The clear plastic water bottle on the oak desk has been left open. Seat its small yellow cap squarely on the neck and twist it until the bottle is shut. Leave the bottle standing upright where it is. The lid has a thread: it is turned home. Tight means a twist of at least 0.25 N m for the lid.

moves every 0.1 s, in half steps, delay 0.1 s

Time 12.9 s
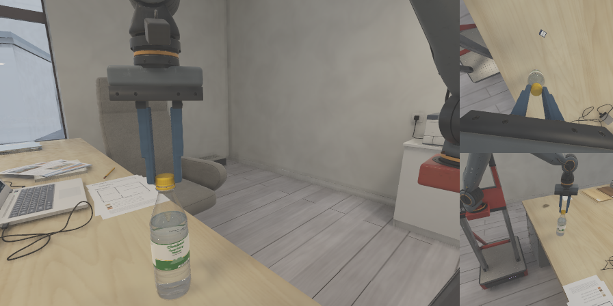C512 R473531340499600501401499483031e571424359

R505544503499520498500
R505544503499524498500
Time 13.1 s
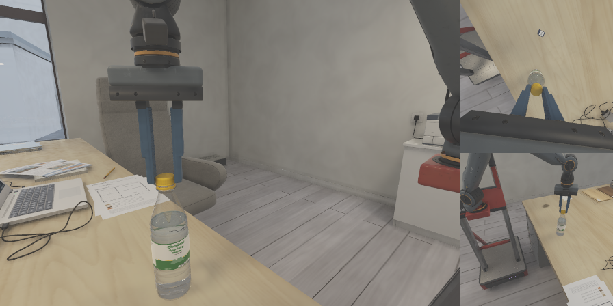C512 R473531340499600500401499489031e571424359

R504544501499526498500
R504542501499528498500
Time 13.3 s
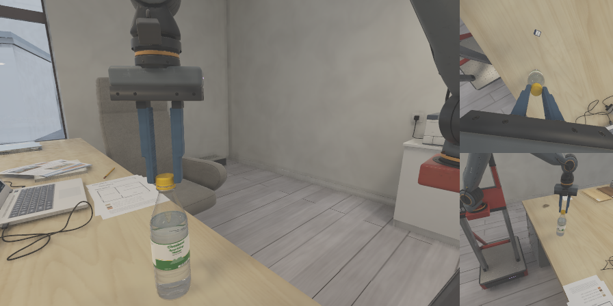C512 R473531340499600500400499500031e571424359

R504542501499530496500
R504544501499530496500
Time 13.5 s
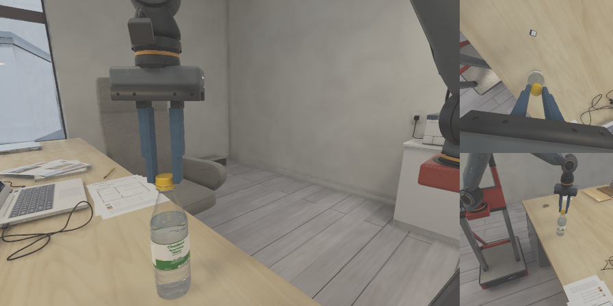C512 R473531340499600500400499508031e571424359

R504544501499528498500
R505544503499528498500
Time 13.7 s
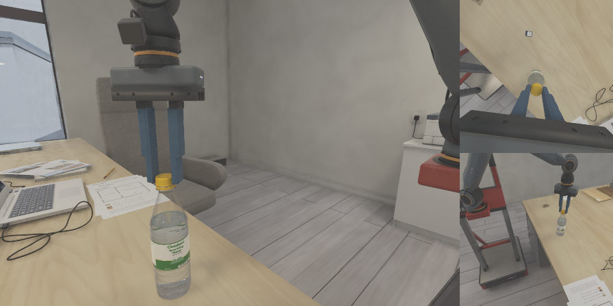C512 R473531340499600500402499518031e571424359

R505544503499522498500
R505544503499516498500
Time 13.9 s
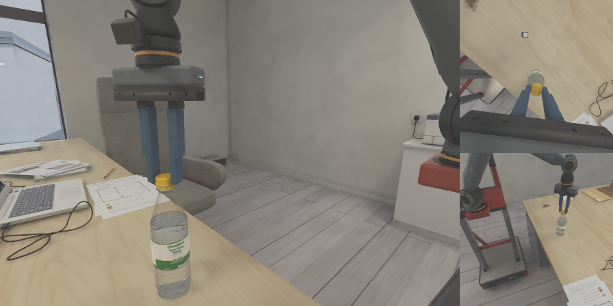C512 R473531340499600500404499527031e571424360

R498502501500498500500
hold
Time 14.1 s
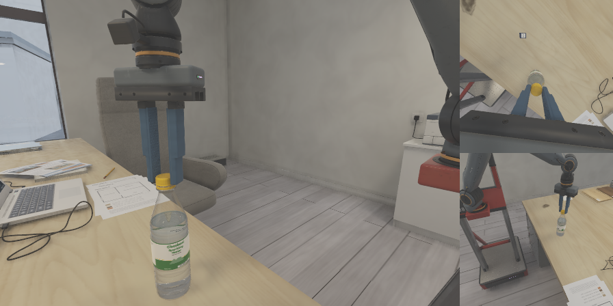C512 R473531340499600500404499528031e572424360

hold
hold
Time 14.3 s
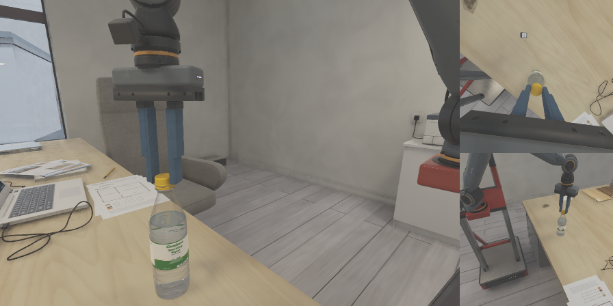C512 R473531340498600500404499526031e572424360

hold
R500500500
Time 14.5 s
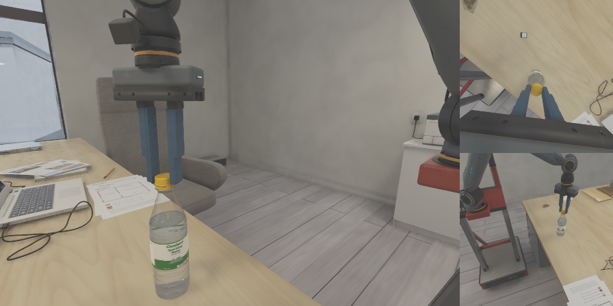C512 R473531340498600500404499526031e572424360

hold
hold
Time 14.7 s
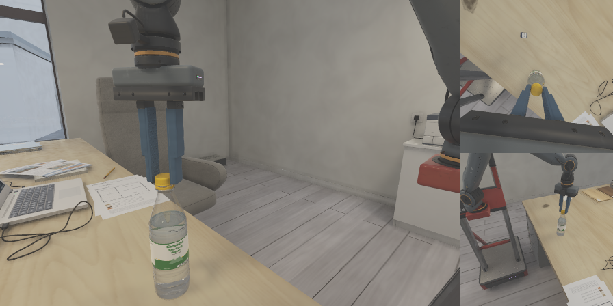C512 R473531340499600500404499526031e572424360

hold
R500500500500500500528
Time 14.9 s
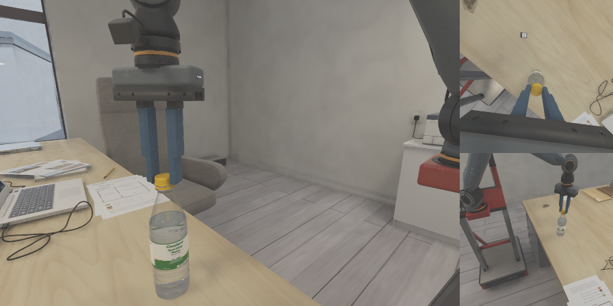C512 R473531340499600500404499526031e572424360

hold
hold
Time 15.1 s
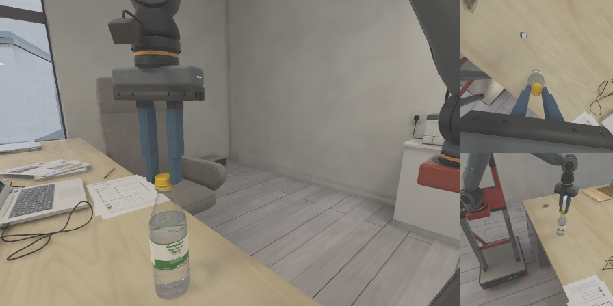C512 R473531340499600500404499526031e572424360

hold
hold
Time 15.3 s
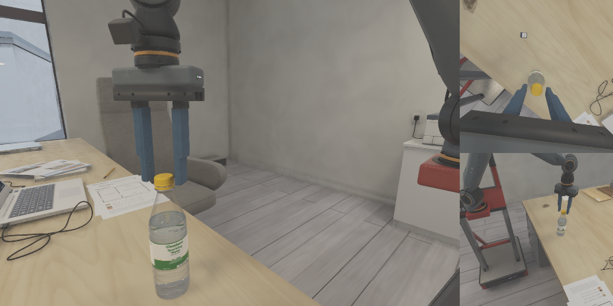C512 R473531340499600500404499526059e572424360

hold
R500498500
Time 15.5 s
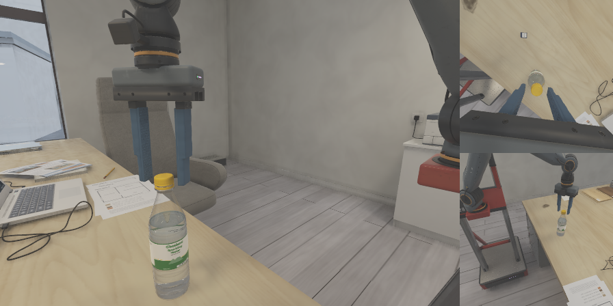C512 R473531340499600500404499526059e572424360

R500486500
R502470499
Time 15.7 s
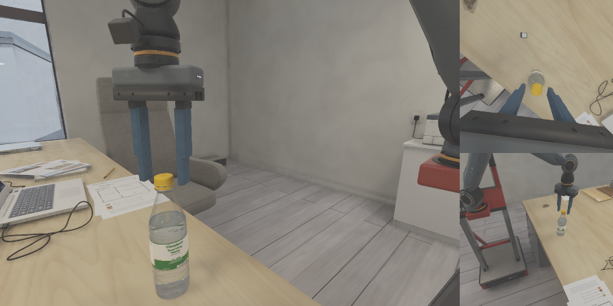C512 R473531340499600500404499526059e572424360

R502446501
R501426502
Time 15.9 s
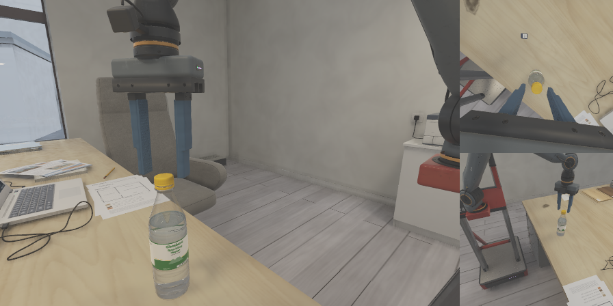C512 R473524340498600500404498526059e574423360

R500424500
R500434500
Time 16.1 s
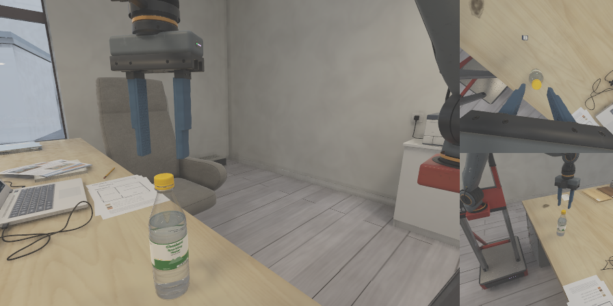C512 R473518340498600500404498526059e575422360

R500452500
R500470500
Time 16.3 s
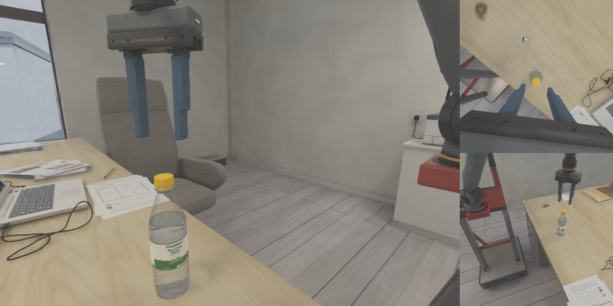C512 R473511340498600500404498526059e576421360

R502486499
hold
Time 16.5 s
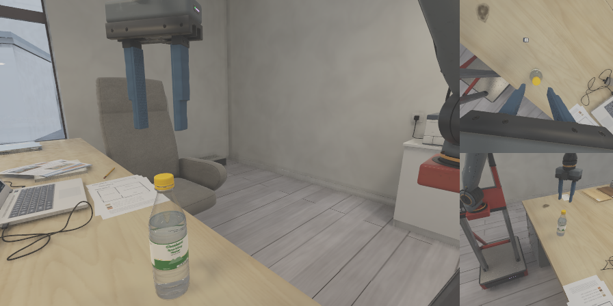C512 R473509340499600500404499526059e576421361

hold
hold
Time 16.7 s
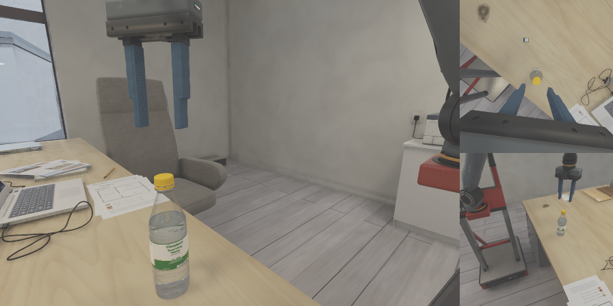C512 R473509340499600500404499526059e577420361

hold
hold
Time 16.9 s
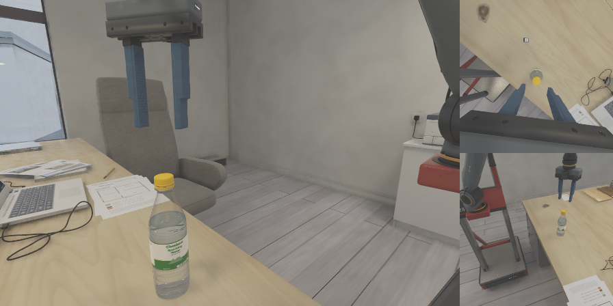C512 R473509340499600500404499526059e577420361

hold
hold
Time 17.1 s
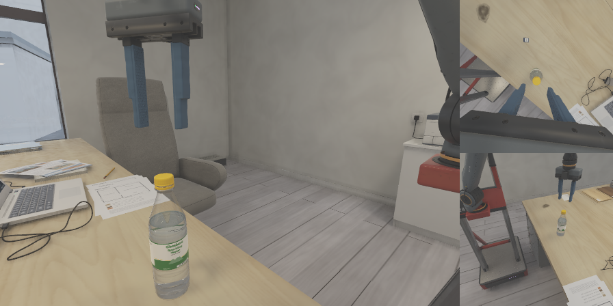C512 R473509340499600500404499526059e577420361

hold
hold
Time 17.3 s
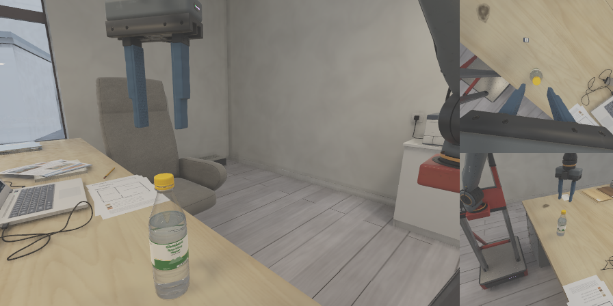C512 R473509340499600500404499526059e577421361

done
